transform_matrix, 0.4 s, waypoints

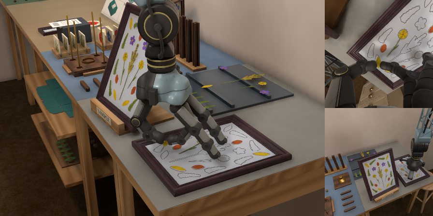R 563 -164 36, 1 -2 -100, 75 -66 2, 6, tips 0 -17 157, 30 117 163, 0 12 160, -30 118 163. Camera 252 -1013 560, 30 85 -44, 93 -36 -4
matrix: 0.657 0.753 0.013 0.563 0.753 -0.657 -0.016 -0.164 -0.003 0.020 -1.000 0.036; gripper: 0.006; thumb: 0.000 -0.017 0.157; index: 0.030 0.117 0.163; middle: 0.000 0.012 0.160; ring: -0.030 0.118 0.163

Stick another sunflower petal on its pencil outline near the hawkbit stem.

matrix: 0.658 0.753 0.006 0.557 0.753 -0.658 -0.008 -0.165 -0.002 0.010 -1.000 0.027; gripper: 0.004; thumb: 0.000 -0.016 0.157; middle: 0.000 0.011 0.159; ring: -0.030 0.117 0.163
